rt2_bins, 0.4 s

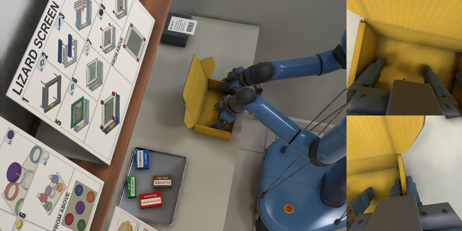R 507 -94 913, 66 -5 -75, -3 -100 4, 15. L 504 46 900, 44 -1 -90, -3 -100 0, 94. Base. Camera 428 880 2506, 13 -44 -89, -97 -23 -3

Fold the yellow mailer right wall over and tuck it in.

0 128 128 116 129 128 128 229 128 128 128 128 128 128 1 128 128 128
